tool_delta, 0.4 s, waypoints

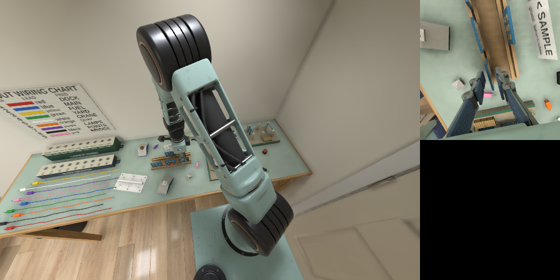R -147 679 403, 0 100 0, -19 0 98, 24. Base. Head -11 52. Camera 740, 0 79 62, 100 0 0

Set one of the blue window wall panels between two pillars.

R500500499501500501476 B500500500
